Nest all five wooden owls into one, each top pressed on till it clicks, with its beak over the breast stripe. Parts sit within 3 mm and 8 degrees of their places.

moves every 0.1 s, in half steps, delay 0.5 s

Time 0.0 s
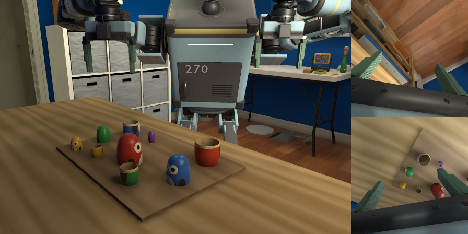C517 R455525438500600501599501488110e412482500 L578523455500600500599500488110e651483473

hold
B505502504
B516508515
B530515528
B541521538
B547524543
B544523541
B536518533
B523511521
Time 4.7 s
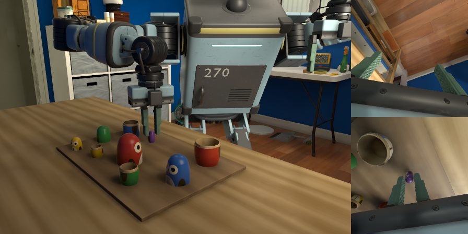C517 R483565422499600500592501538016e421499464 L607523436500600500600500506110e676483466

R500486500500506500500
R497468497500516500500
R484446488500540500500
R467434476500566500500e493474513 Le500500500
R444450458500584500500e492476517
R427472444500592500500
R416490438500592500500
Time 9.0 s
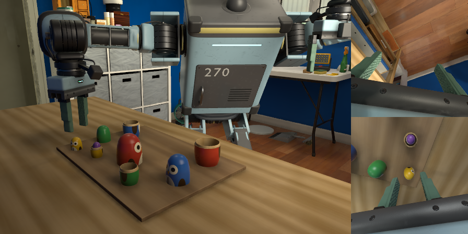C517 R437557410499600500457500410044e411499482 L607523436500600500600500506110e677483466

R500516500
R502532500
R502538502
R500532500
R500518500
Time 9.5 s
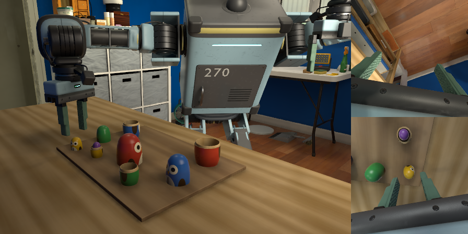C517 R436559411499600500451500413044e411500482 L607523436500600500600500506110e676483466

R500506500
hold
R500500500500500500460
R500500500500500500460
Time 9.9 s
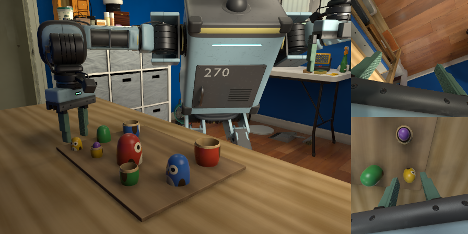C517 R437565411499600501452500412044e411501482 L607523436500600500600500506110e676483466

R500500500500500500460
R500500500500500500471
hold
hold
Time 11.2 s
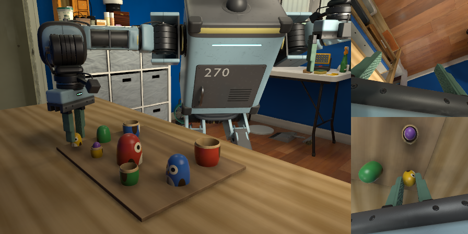C517 R437562411499600500475500403025e411501483 L607523436500600500600500506110e676483466

R517486488502406500500e508492483
R520492486502406500500
R522496485500406500500
R524498483500408500500
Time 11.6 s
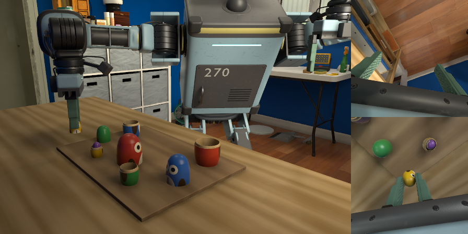C517 R438555410499600501532501405025e411499481 L607523436500600500600500506110e676483466

R524498483500408500500
R524500483500408500500e513494478
R524502483500408502500e513490478
R525500481500408502500e513490478
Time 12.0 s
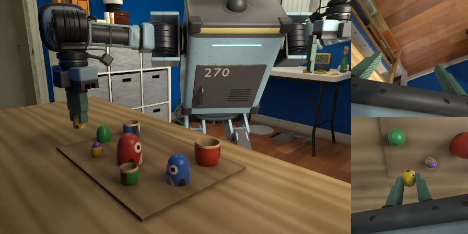C517 R442551407499600501589501455025e413497477 L607523436500600500600500506110e676483466

R522502483500408500500
R518508486500412500500
R512518491500420500500
R507522495500446500500
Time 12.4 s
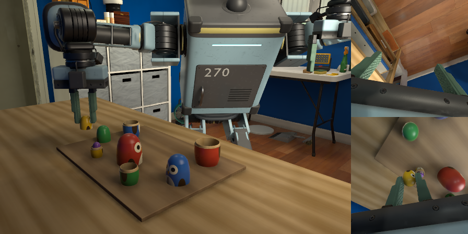C517 R447551404499600501599500514025e415497473 L607523436500600500600500506110e676483466

R502522498500474500500
R502514500
R500506500500498500500
hold
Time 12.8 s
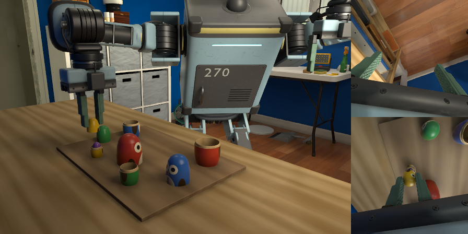C517 R452552400499600500563500578025e418497468 L607523436500600500600500506110e676483466

hold
R500512500
R500524500
R500526500
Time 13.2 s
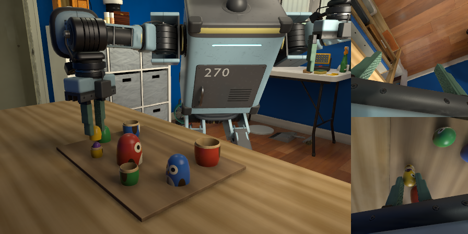C517 R452556399499600500547500588025e418498467 L607523436500600500600500506110e676483466

R500520498
hold
hold
hold
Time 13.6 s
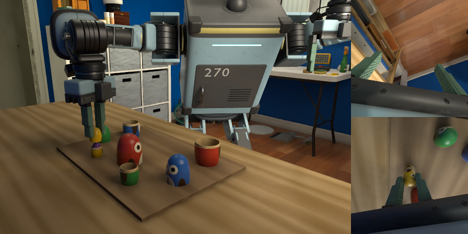C517 R452558399499600500547500588025e418498467 L607523436500600500600500506110e676483466

R500506500
R500512500
R500516500
R500520500
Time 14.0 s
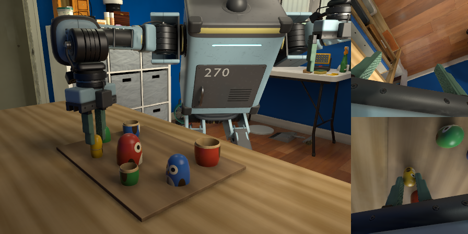C517 R452561399499600500547500588025e419499467 L607523436500600500600500506110e676483466

R500522502
R498524502
hold
R500520502e500496500
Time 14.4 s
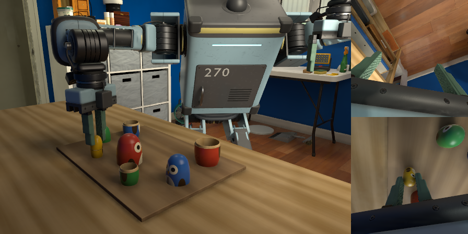C517 R452562399499600500547501588025e419500467 L608523436500600500600500506110e676483466

R500510502
R500498502
R500488502
R500482502
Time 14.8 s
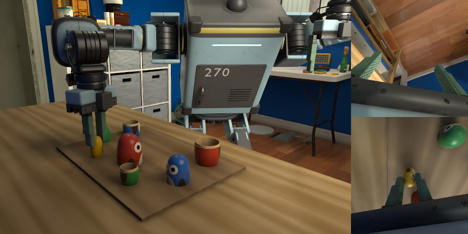C517 R452562399499600499547501588025e418500467 L608523436500600500600500506110e676483466

R500486500
hold
hold
hold
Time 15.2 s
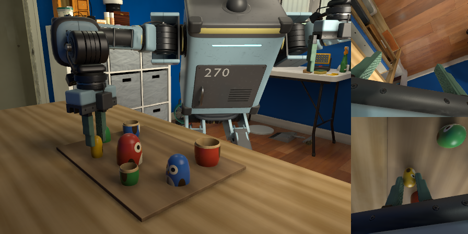C517 R452562399499600500547500588025e418499467 L607523436500600500600500506110e677483466

R500486500500492500500
R503468497500478500500
R509450488500456500500
R520442476500432500500
R534452461502418502500e532478460
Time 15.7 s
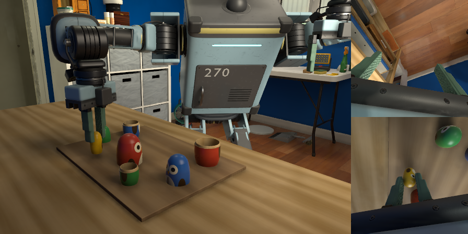C517 R452560399499600500547500588025e419498467 L607523436500600500600500506110e676483466

R543468446502412502500e546480443
R550484435500410500500e553488438
R555496431500408500500e562492436
R557500431500408500500
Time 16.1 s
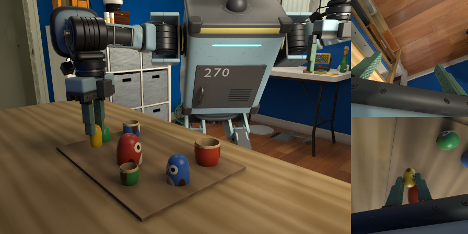C517 R453554398499600500531500595025e419497466 L607523436500600500600500506110e676483466

R555502431500408500500
R549506437498414500500
R543512446498422500500
R526522467498448500500
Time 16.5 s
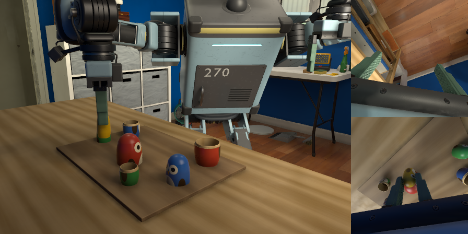C517 R462546387499600501469499595025e428493455 L608523436500600500600500506110e676483466

R509526488498474500500
R500520498
R498506500500498500500
R500500500
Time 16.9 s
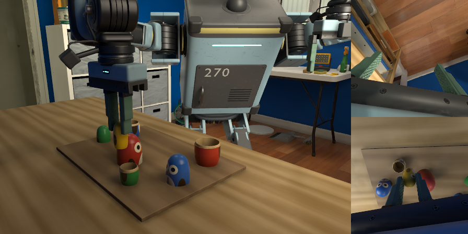C517 R474547371499600501413499549025e447495440 L608523436500600500600500506110e676483466

hold
hold
R500510500e500494502
R500522500e500502500
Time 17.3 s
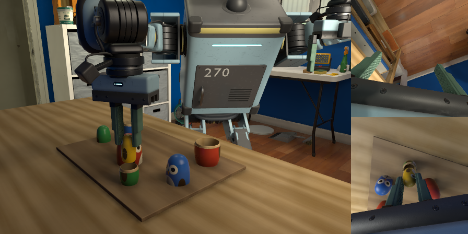C517 R477551368499600500405499532025e448497439 L607523436500600500600500506110e676483466

R500536500
R498546500
R498540500
R500524500500500500512
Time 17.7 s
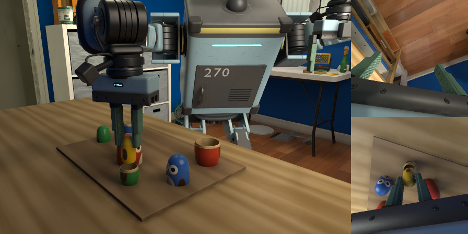C517 R477551368499600501405499532025e448497439 L607523436500600500600500506110e676483466

hold
R500502500
R500500500
hold
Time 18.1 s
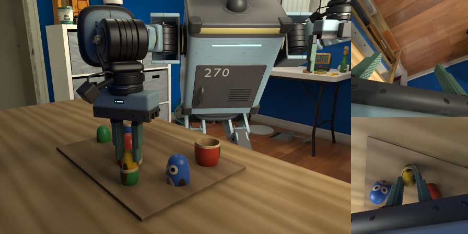C517 R476560368499600501405499532025e448500439 L607523436500600500600500506110e676483466

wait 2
R500486500
R499472504
R492456519500504500500
R481450539500510500517
R466464566500516500500e431478550
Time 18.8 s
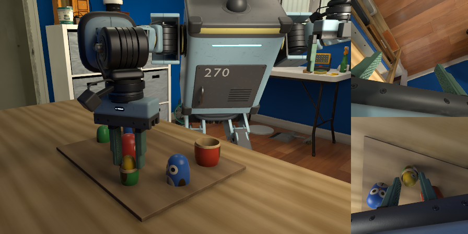C517 R477561368499600501405499532037e448501439 L607523436500600500600500506110e676483466

R458488587500518500500e417484567
R453500598500518500500
R452500600500516500500
R452502600502516500500
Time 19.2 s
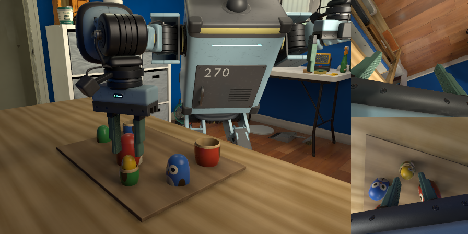C517 R475553372499600500407499535042e443497442 L608523436500600500600500506110e676483466

R453502598502518498500
R453502598502518498500
R453502598502518500500
R457506591500516500500
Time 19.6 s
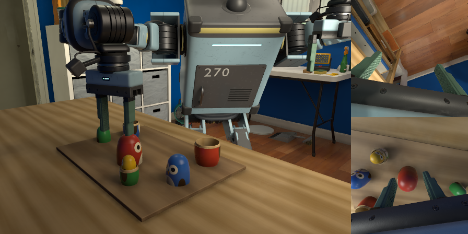C517 R465551392499600500412499547054e426496458 L607523436500600500600500506110e677483466

R464514578500516500500
R477524548502512500500
R490526518
R497518503
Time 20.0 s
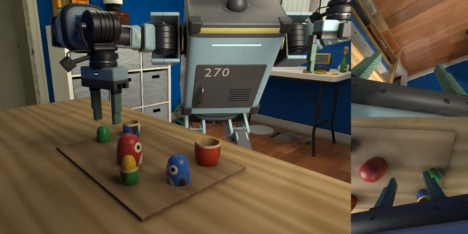C517 R455552413499600500419499558054e413499477 L607523436500600500600500506110e677483466

hold
hold
R500500500
R500502500
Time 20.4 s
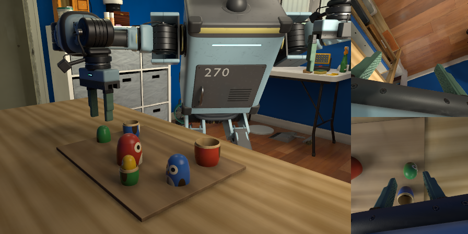C517 R450556425499600500424499565054e409502489 L607523436500600500600500506110e677483466

R502510500500502500500
R503520503
R503532503
R502542502500502500500
R502536502
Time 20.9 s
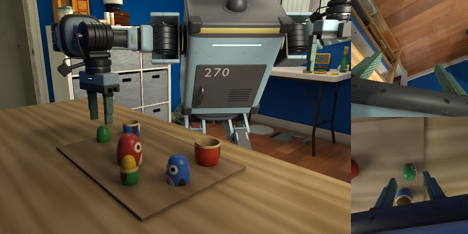C517 R450557425499600501424499565054e409502489 L607523436500600500600500506110e676483466

R500524500
R500512500
hold
hold
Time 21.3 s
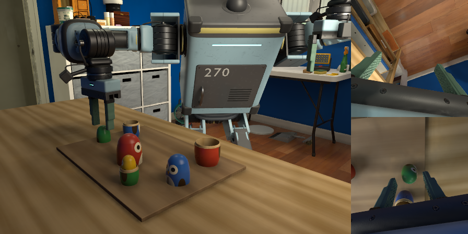C517 R450563425499600501425499566054e409503489 L607523436500600500600500506110e676483466

R500500500500500500460
R500500500500500500460
R500500500500500500460
hold
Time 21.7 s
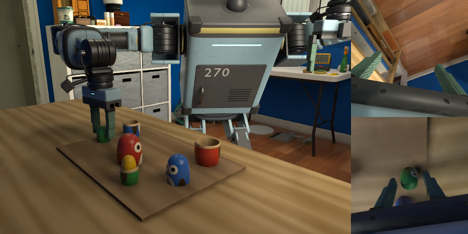C517 R450566425499600501425499566054e409504488 L607523436500600500600500506110e676483466

hold
R500498500500500500461
hold
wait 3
R500488500
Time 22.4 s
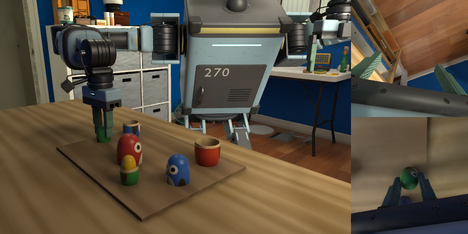C517 R450566425499600501425499566034e409504488 L607523436500600500600500506110e676483466

R500472498500498500500
R503448495500494500500e500484498 Le498500500
R507428487500490500500
R516422467500488500500
R527432445502484500500
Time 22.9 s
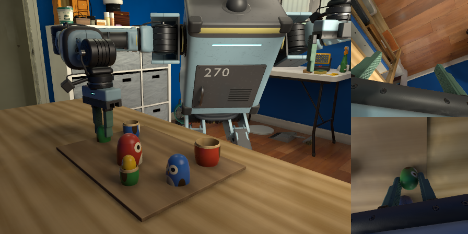C517 R450565425499600501425499566034e409503489 L607523436500600500600500506110e676483466

R536456422500484500500
R541478411500484500500
R544492407500484500500e550480415
R544498406498484500500e556480416
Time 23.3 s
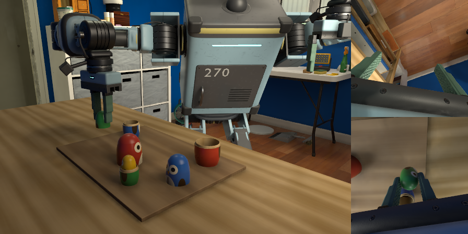C517 R452551422499600500421499561034e410500485 L607523436500600500600500506110e676483466

R545500404498484500500e562488420
R544502406500484500500e569490422
R542502405498486500500
R542500407498486502500
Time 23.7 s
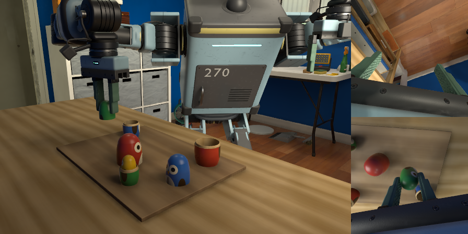C517 R459545406499600501415499552034e416496472 L607523436500600500600500506110e676483466

R540508415498486502500
R533516428498488500500
R518524457498492500500
R504526484
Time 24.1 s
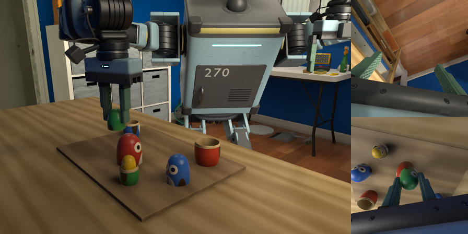C517 R470545383500600501409499541034e434493450 L607523436500600500600500506110e676483466

R498518498
hold
hold
hold
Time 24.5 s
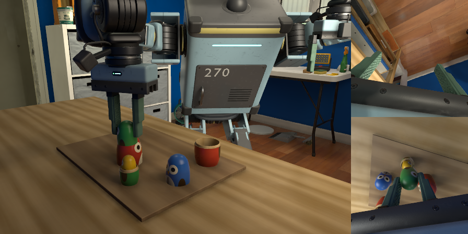C517 R477548369499600501406499533034e448495439 L608523436500600500600500506110e676483466

R498510502
R498522502
R498532500
R500536500e500510498
R500530500
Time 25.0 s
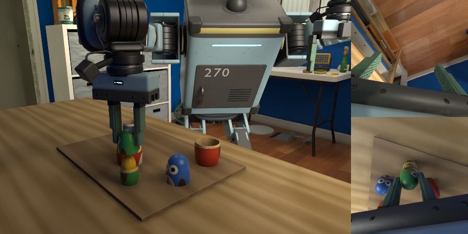C517 R477550368499600500405499533034e448496439 L607523436500600500600500506110e676483466

R500516500
R500506500
hold
hold
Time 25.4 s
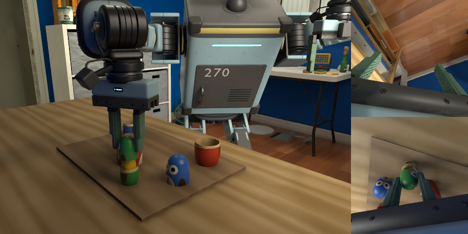C517 R476554368499600500405499533034e448498439 L607523436500600500600500506110e676483466

R500506500
R500512500
R500516500
R500518500
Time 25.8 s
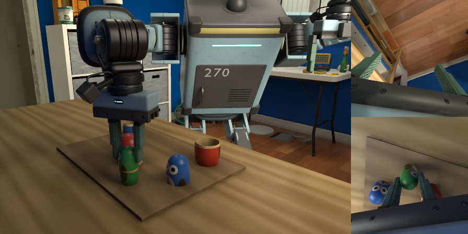C517 R476558368499600500405499533034e448499439 L607523436500600500600500506110e676483466

R500522500
R500524500
hold
R500520500
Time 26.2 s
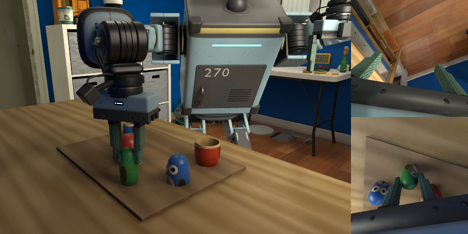C517 R476559368499600500405499533034e448500439 L607523436500600500600500506110e676483466

R500512500
R500502500
R500492500
R500484500
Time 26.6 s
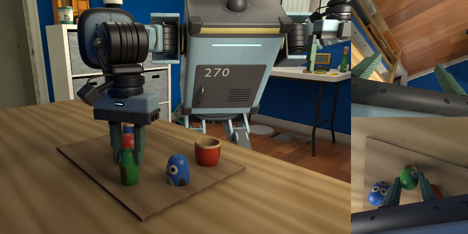C517 R476560368499600500405499533034e448500439 L608523436500600500600500506110e676483466

R500484502
hold
hold
hold
R500486500500510500500
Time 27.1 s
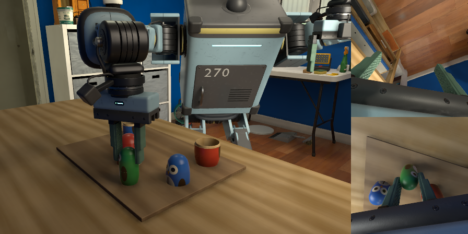C517 R477558368499600500405499533034e448499439 L607523436500600500600500506110e676483466

R500468502500524500500
R499446512500546500500e492468506
R496434526500568500500e477462519
R492438543500584500500e465464529
R490454559500590498500
